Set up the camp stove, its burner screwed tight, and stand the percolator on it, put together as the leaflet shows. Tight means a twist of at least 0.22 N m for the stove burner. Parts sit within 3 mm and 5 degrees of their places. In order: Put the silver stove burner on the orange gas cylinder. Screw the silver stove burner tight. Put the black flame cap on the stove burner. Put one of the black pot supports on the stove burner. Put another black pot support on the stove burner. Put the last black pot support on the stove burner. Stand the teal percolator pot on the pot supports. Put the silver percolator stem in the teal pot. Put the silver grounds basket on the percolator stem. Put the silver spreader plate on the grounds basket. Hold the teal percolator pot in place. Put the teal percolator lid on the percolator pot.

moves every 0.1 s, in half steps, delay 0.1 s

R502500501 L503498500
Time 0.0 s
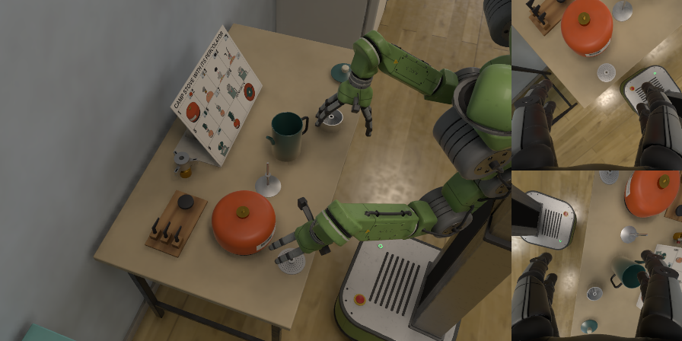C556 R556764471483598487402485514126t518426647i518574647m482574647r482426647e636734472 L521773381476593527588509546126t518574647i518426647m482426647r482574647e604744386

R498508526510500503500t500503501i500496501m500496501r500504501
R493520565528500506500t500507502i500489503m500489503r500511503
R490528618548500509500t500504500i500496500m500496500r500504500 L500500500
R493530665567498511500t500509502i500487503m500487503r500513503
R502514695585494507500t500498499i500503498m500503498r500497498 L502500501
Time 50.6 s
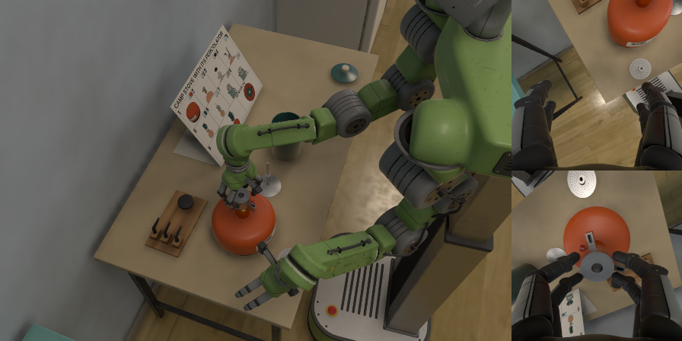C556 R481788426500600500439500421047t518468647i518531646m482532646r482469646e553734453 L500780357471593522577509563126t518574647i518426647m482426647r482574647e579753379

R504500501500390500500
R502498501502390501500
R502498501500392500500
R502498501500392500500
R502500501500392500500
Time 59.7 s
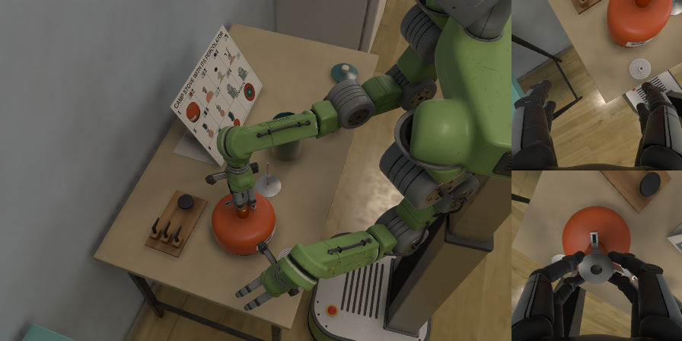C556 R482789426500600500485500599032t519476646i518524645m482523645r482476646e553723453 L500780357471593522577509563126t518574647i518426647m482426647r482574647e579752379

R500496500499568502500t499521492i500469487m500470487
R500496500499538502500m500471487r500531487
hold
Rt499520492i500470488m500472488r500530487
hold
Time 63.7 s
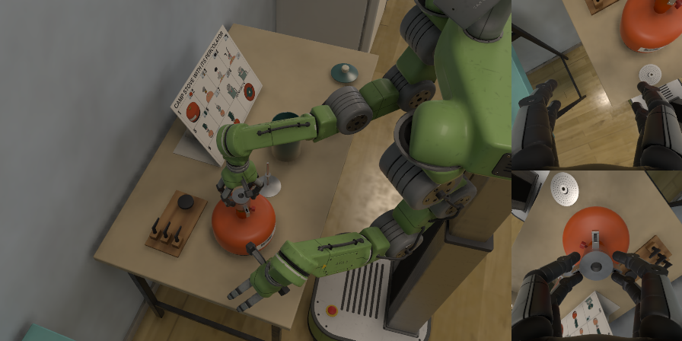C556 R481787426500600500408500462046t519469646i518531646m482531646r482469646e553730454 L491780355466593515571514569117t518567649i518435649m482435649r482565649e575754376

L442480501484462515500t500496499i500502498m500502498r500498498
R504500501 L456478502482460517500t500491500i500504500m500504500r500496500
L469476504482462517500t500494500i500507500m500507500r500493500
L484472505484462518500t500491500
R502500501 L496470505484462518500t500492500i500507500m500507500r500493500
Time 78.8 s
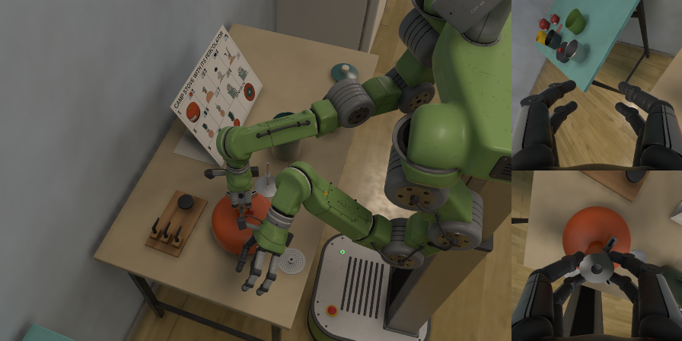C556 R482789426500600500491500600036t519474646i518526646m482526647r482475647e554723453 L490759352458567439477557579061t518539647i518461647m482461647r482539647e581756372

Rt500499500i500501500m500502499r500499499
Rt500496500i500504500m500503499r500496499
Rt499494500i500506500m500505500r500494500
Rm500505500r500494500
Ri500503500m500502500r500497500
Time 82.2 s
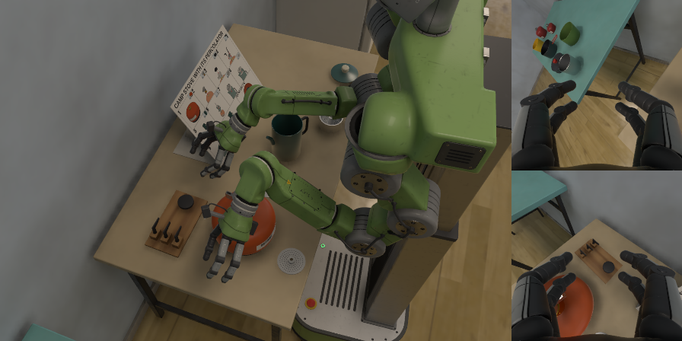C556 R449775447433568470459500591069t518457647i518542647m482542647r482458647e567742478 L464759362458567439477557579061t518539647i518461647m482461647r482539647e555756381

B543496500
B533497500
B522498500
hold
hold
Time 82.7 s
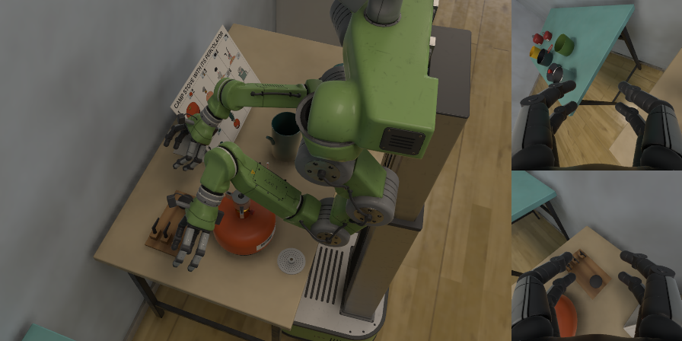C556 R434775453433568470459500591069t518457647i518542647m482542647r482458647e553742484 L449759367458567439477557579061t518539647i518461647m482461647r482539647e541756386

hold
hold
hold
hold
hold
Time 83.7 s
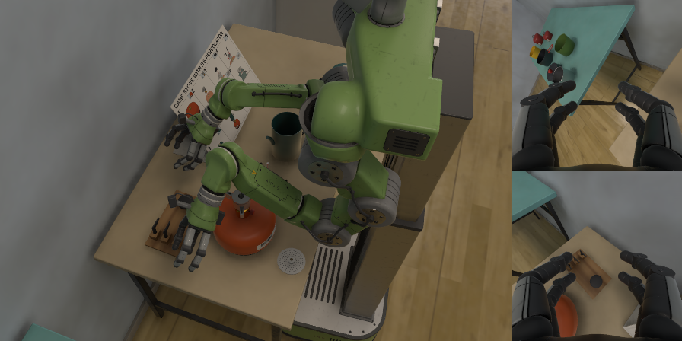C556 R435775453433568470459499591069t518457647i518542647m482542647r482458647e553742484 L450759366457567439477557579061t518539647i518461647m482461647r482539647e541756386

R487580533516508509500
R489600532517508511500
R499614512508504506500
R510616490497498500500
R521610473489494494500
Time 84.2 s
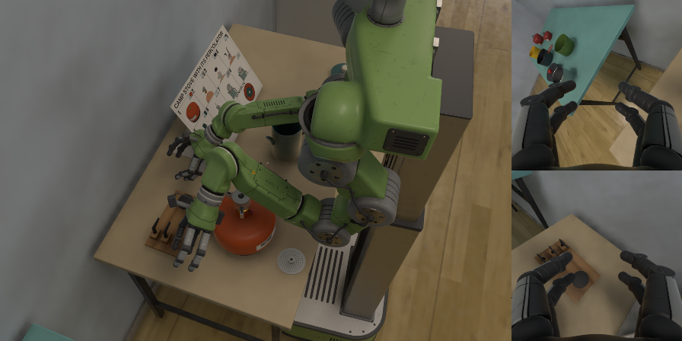C556 R433803458428567479463489592069t518457647i518543647m482542647r482457647e553750484 L450759366458567439477557579061t518539647i518461647m482461647r482539647e541756386

R524594465486492492500
R520570470488494493500
R516546479489496494500
R508522489
hold
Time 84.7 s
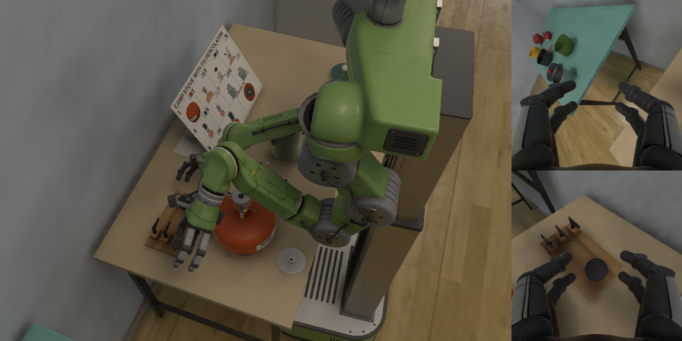C556 R437820451433568470459500591069t518457647i518543647m482542647r482457647e551753483 L450759366458567439477557579061t518539647i518461647m482461647r482539647e541756386

hold
hold
R494516495500498500500
R483534492t500501500i500499500m500499500r500501500
R479540491
R479538491
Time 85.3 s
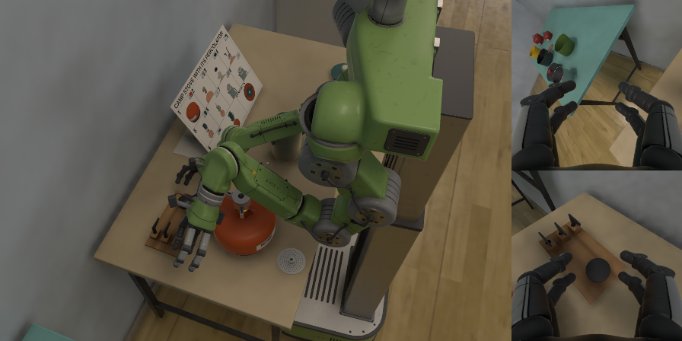C556 R434824450434568469458500591069t518458647i518542647m482542647r482458647e546755482 L450759366457567439477557579061t518539647i518461647m482461647r482539647e541756386

R483534492t500504499i500494499m500494499r500506499
R488528493t500502500i500498500m500498500r500502500
R495518496t500507500i500494500m500494500r500506500
Rt500511500i500490500m500490500r500510500
Rt500512500i500488500m500488500r500512500
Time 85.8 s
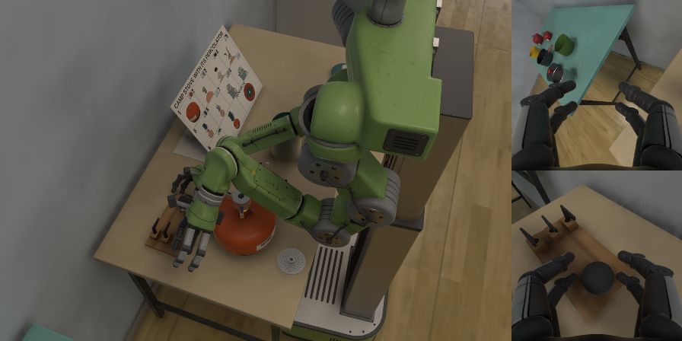C556 R431832448434568469458500591058t518463647i518537647m482537647r482463647e541757481 L450759366458567439477557579061t518539647i518461647m482461647r482539647e541756386

R502498501t500501500i500498500m500498500r500502500
R500500500t500502499i500495499m500494499r500506499
Rt500505498i500492497m500489497r500511497
Rt500508498i500488497m500486497r500514497
hold
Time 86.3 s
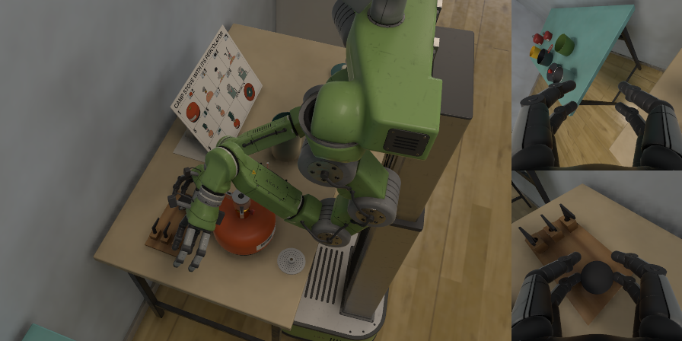C556 R431832448434568469458500591036t518473645i518525645m482532646r482468646e541757481 L450759366458567439477557579061t518539647i518461647m482461647r482539647e541756386

R503500500i500496499
Ri500499500
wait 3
R502500501
hold
R503488500
R503468500
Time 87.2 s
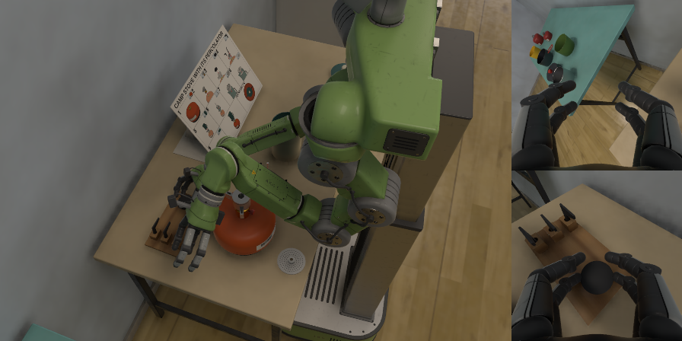C556 R431832448434568469458500591027t518477645i518519644m482531646r482468646e541756481 L450759366458567439477557579061t518539647i518461647m482461647r482539647e541756386

R505448496500496500500
R514436491500490500500
R525424487500482500500
R535410481500474500500
R539400475500470500500
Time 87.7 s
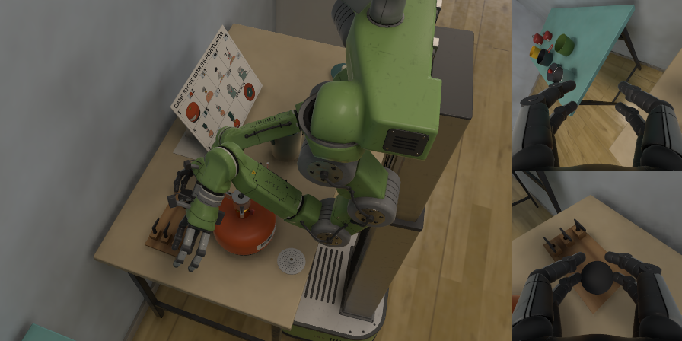C556 R435817446437568463450500586026t518477645i518519644m482531646r482468646e548752483 L450759366458567439477557579061t518539647i518461647m482461647r482539647e541756386

R541396473500468500500
R543396473500468500500
R545400471498468499500
R550404467498468499500
R555408464498466499500
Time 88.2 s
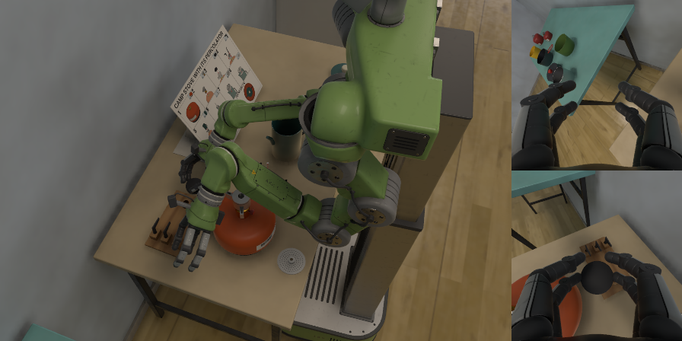C556 R446790438449568448428500569026t518477644i518519644m482531646r482468646e555746484 L450759366458567439477557579061t518539647i518461647m482461647r482539647e541756386

R564420458498464499500
R573436453498464499500
R580458448498466499500
R580480448498470499500
R569494455498474499500
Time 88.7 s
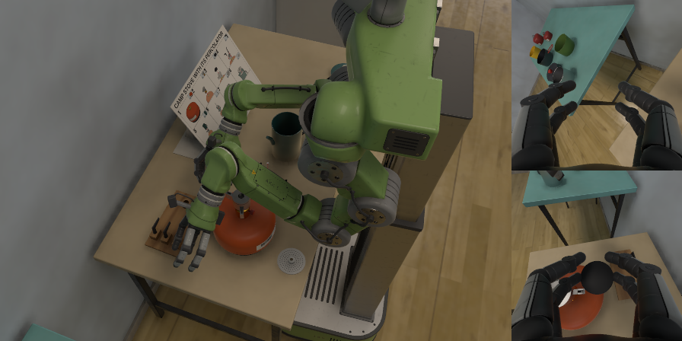C556 R465774426467568435411500545026t518477644i518519644m482531646r482468646e561741485 L450759366458567439477557579061t518539647i518461647m482461647r482539647e541756386

R551500466500482500500
R530500480500488500500
R513500492
hold
hold
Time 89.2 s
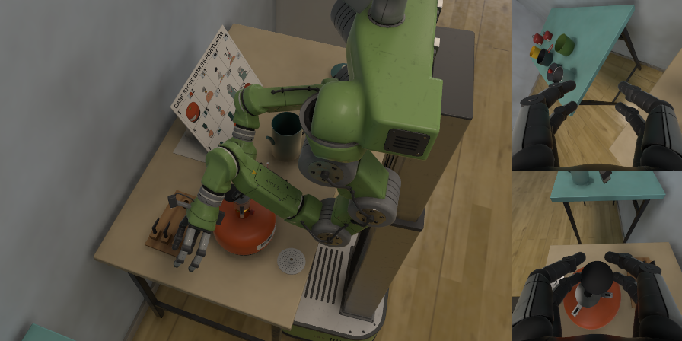C556 R475773420474568432406500535026t518477644i518519644m482531646r482468646e563741486 L450759366457567439477557579061t518539647i518461647m482461647r482539647e541756386

hold
hold
hold
R522506511
R539514522
R535520519
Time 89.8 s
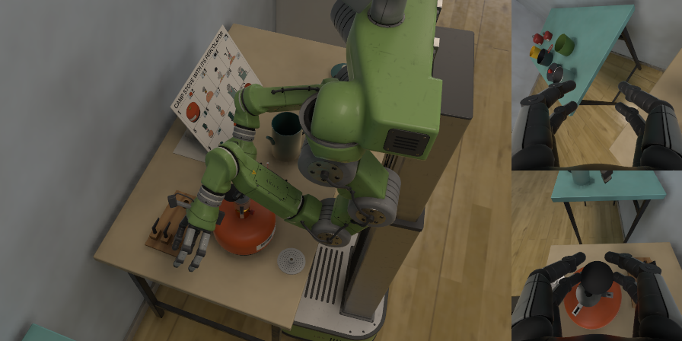C556 R477775421475568432406500534026t518477644i518519644m482531646r482468646e567741487 L450759366458567439477557579061t518539647i518461647m482461647r482539647e541756386

R522522511
R508522506
R503522502498500499500
R500522500
R500522500
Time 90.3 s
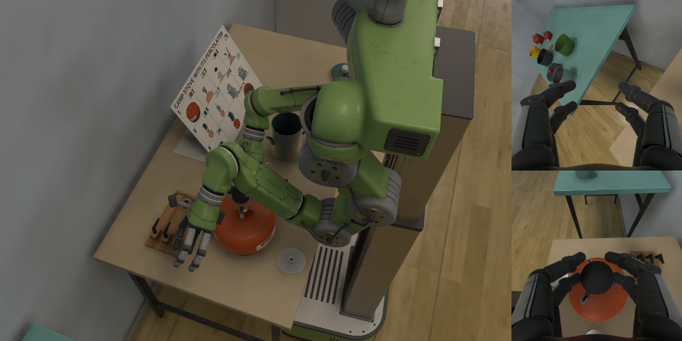C556 R481780424475568431406500534026t518477644i518519644m482531646r482468646e571742488 L450759366457567439477557579061t518539647i518461647m482461647r482539647e541756386

R502514501t500496501i500505501m500492498r500508498
Rt500489502i500513502m500501500r500499500
Rt500485502i500519502m500507500r500493500
Rt500488501m500508500r500492500
Ri500509501m500507500
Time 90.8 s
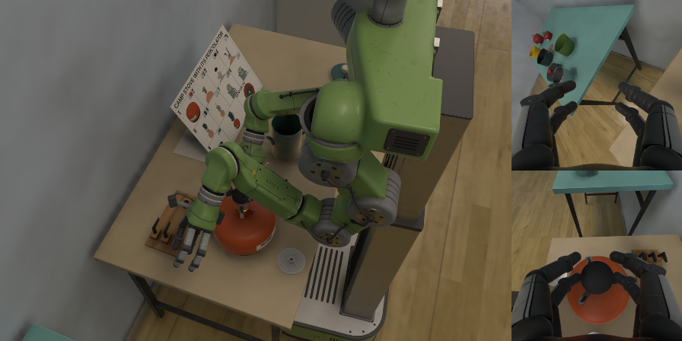C556 R481783424475568431406501534047t518467646i518530646m482534646r482466646e571742488 L450759366457567439477557579061t518539647i518461647m482461647r482539647e541756386

Rm500503500r500497500
hold
Ri500501500
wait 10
R500500500
hold
R500500500
hold
hold
R504474508 L502502507499510494500
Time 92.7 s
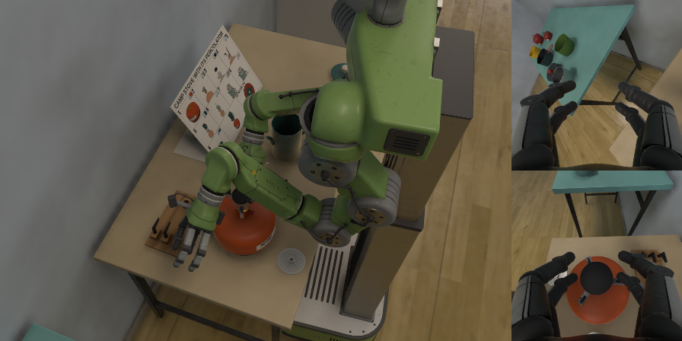C556 R481783424475568431406500534063t518461647i518540647m482539646r482461646e570742488 L450759366457567439477557579061t518539647i518461647m482461647r482539647e541756386

R505452519502502501500 L501506516498520486500t500499500i500501500m500501500r500499500
R499448534506510499500 L502510524496534479500t500495499i500507499m500507499r500493499
R488456549508518499500 L503514532492546474500t500498500i500502500m500502500r500498500
R476470562513528500500 L504518538492556471500t500496500i500505500m500505500r500495500
R467482573516538499500 L503520542490562470500t500499500i500501500m500501500r500499500
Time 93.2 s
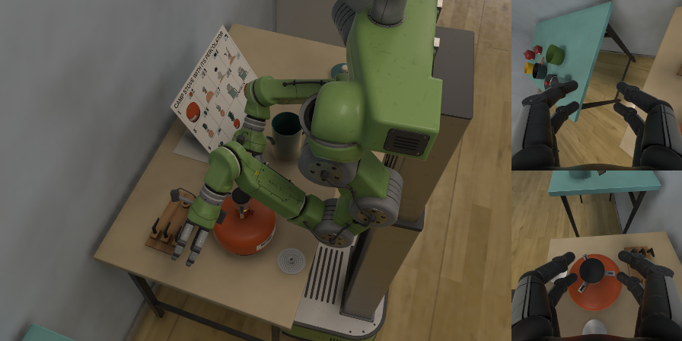C556 R479772433469571437410499543063t518461647i518540647m482539646r482461646e574738488 L450762373453572449510562578055t518536646i518465646m482465646r482535646e544756385

R462486579516544499500 L502520544489566472500i500500501m500500501r500500501
R460486580515544504500 L502522544488568473500t500499500i500501500m500501500r500499500
R460488580514544505500 L502522544489568479500i500500501m500501500r500500501
R461490581511546508500 L502520544485568484500t500498501i500502500m500502500r500498500
R467488583510546507500 L503522542482570487500t500496500i500506499m500506499r500494499
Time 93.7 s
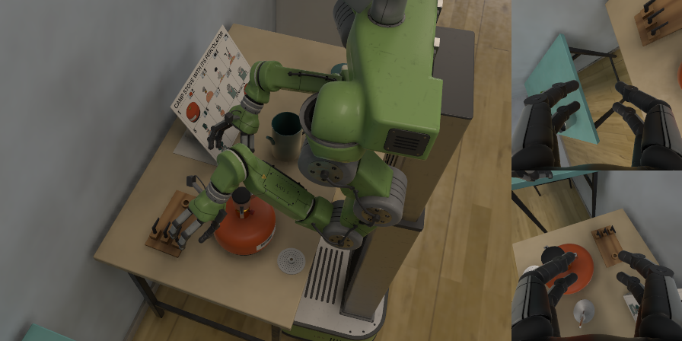C556 R469769454448577462433491573063t518461647i518540647m482539646r482461646e576739486 L450768385447580471565560547052t518534647i518466647m482466647r482534647e549756384

R473488585510546507500 L501522541481572488500t500498500i500502500m500502500r500498500
R479488587508546506500 L497524540478572489500i500501500r500499500
R488490589509546504500 L493524540477572490500t500499500i500501500m500501500r500499500
R499490590509546502500 L491526538474572491500i500501500m500501500r500499500
R509492590510546497500 L488528536472572494500t500498500i500502500m500502500r500498500
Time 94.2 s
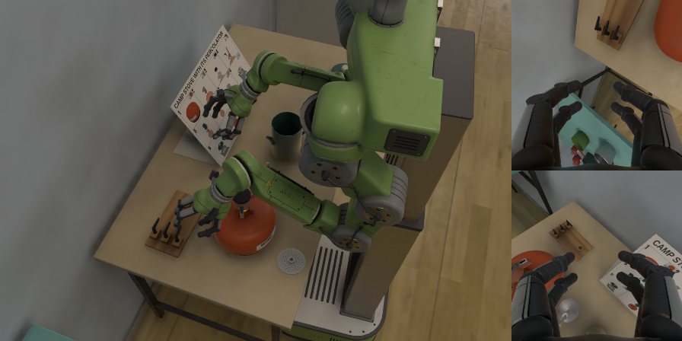C556 R463766476435575489464483592063t518461647i518540647m482539646r482461646e577740485 L450774396443582490582556491046t518531647i518469647m482469647r482531647e552757383

R519492587509546494500 L485528534469572494500t500496499i500506499m500506499r500494499
R527490586509546492500 L483530532466572495500t500498500i500502500m500502500r500498500
R537492583510544490500 L481530531466572495500t500496499i500506499m500505499r500494499
R544494581511544488500 L480530530466572495500t500492498i500511497m500511497r500489497
R552496577514542485500 L477530527466574495500t500498500i500502500m500502500r500498500
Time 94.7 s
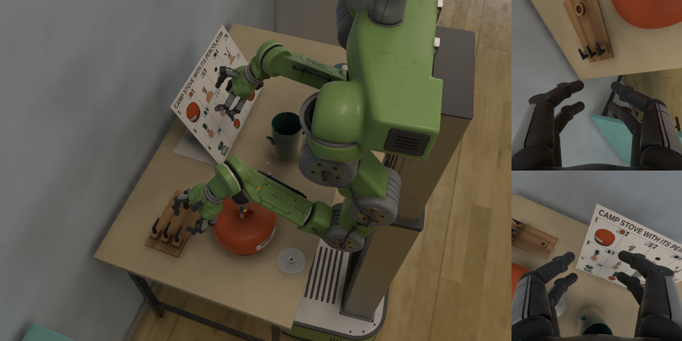C556 R470764502443579523506476597063t518461647i518540647m482539646r482461646e578740483 L445783406447585504552536423036t518526646i518475646m482474646r482525646e546760385

R556494575514542485500 L474532528465574493500t500495500i500507499m500507499r500493499
R557494574515542486500 L472532524465574493500t500502502i500495502m500496502r500505502
R557496574518542486500 L470532523465574493500t500500501i500498501m500498501r500502501
R557498574520540487500 L469532521466574492500
R557498574520540490500 L466532522467574490500t500499499i500500501r500500501
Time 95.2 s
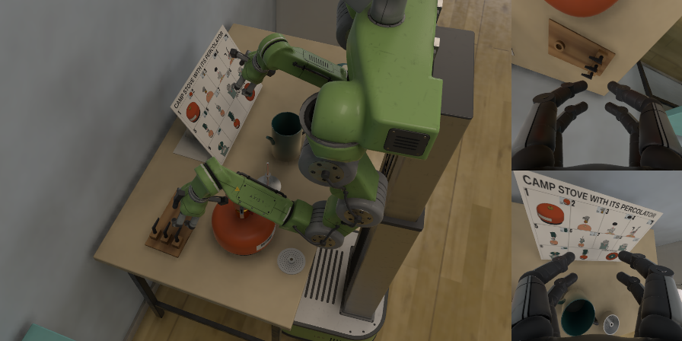C556 R486763522467579551536461585063t518461647i518540647m482539646r482461646e578740481 L438792413458590509490505401030t518523647i518477646m482477646r482523646e532762389

R557498571522538491500 L464532518467574490500t500499500m500501501
R553496566522536494500 L464534518468574489500t500498500i500502500r500498500
R543498553520528497500 L464532518471574488500t500497499i500505498m500504499r500495498
R531498539516520499500 L464532518474576488500t500492497i500512496m500511496r500488496
R523500525511512498500 L464532515475578486500t500498500i500503499m500504499r500497499
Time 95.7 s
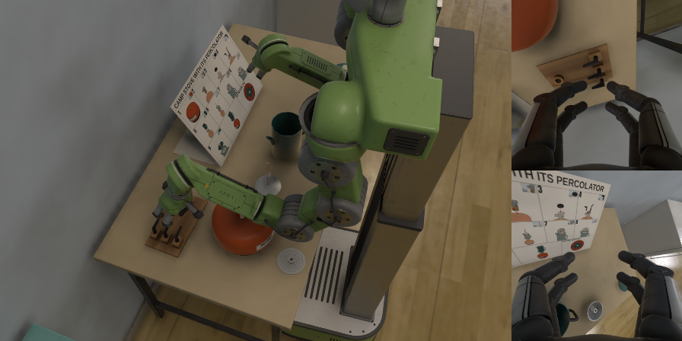C556 R499762540489570570557446563063t518461647i518540647m482539646r482461646e578741480 L428801418474596506428485432024t518520646i518480646m482479646r482520646e514761394

R515498516508508499500 L464534515479578484500t500495499i500508498m500509498r500492498
R510498507 L462534517484578485500t500503502i500497502m500497502r500503502
Re475564506 L464532518485576486500t500496499i500507499m500507499r500493499e431492521
R503500500 L468528516488572486500t500501501i500496502m500496502r500504502
L470524513491564488500t500498500i500502500m500503500r500498500
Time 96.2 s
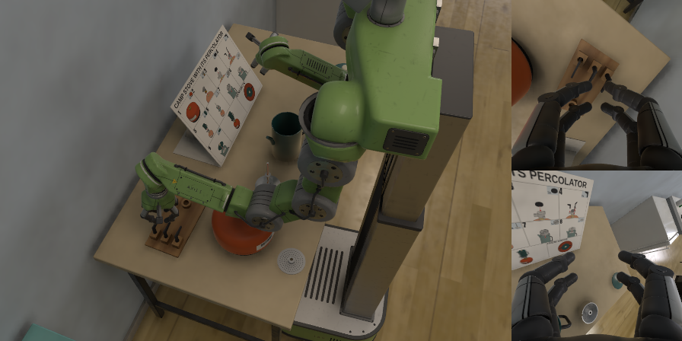C556 R502762543492567574559443557063t518461647i518540647m482539646r482461646e578741479 L418811423491600502400491499013t518516645i518487645m482487645r482513645e496757400

Re472564507 L480518507496546492500t500502502i500495502m500496502r500505502
Re472564507 L488510506496530495500t500501501i500497501m500497501
Re472564507 L495506504498520496500
Re472564507 L495506504500516497500
Re472564507 L497504500501510498500
